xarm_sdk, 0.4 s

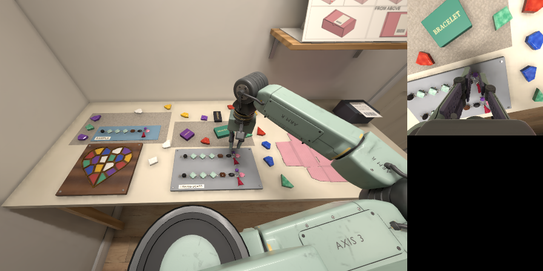R 553 -209 843, 0 0 -100, -43 -90 0, 17. Base. Head -11 49. Camera 233 -15 1290, 65 -13 -75, -20 -98 0
arm.set_servo_cartesian([552.8, -209.4, 842.7, 180.0, -0.1, -25.8])
arm.set_gripper_position(118)
base.move(0.0, 0.0, 0.0)
head.move(-11.3, 48.5)

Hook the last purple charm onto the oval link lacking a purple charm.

arm.set_servo_cartesian([543.5, -203.5, 882.6, 179.9, 0.1, -25.7])
arm.set_gripper_position(396)
base.move(0.2, -0.1, 0.0)
